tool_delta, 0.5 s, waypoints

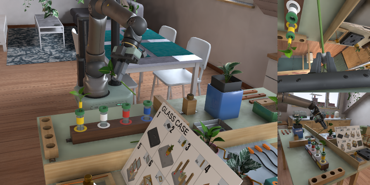R -66 416 1065, -31 77 -55, 77 -13 -62, 12. Camera 711, 2 41 91, 100 -4 0

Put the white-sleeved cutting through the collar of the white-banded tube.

R497438485481440476499
